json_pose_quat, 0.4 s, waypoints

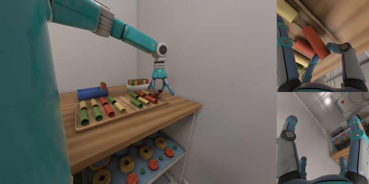R 451 -178 347, 0 0 -100, 0 100 0, 126, tips 0 -73 123, 72 0 123, 0 72 123, -72 0 123. L 547 384 65, 0 -6 -100, 99 -12 1, 25, tips 0 19 123, 92 0 112, 0 -19 123, -94 0 111. Base. Head 50 17. Camera 138 72 218, 61 74 -30, 77 -64 0
{"right": {"position": [0.451, -0.178, 0.347], "rotation": [0.001, 0.000, -1.000, 0.000], "gripper": 0.126, "thumb": [0.000, -0.073, 0.123], "index": [0.072, 0.000, 0.123], "middle": [0.000, 0.072, 0.123], "ring": [-0.072, 0.000, 0.123]}, "left": {"position": [0.547, 0.384, 0.065], "rotation": [0.025, 0.748, 0.663, -0.021], "gripper": 0.025, "thumb": [0.000, 0.019, 0.123], "index": [0.092, 0.000, 0.112], "middle": [0.000, -0.019, 0.123], "ring": [-0.094, 0.000, 0.111]}, "base": [0.000, 0.000, 0.000], "head": [0.880, 0.300]}

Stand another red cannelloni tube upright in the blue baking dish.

{"left": {"position": [0.543, 0.405, 0.143], "rotation": [0.070, 0.733, 0.673, -0.069], "gripper": 0.023, "index": [0.095, 0.000, 0.110], "middle": [0.000, -0.018, 0.123], "ring": [-0.093, 0.000, 0.111]}, "head": [0.878, 0.299]}
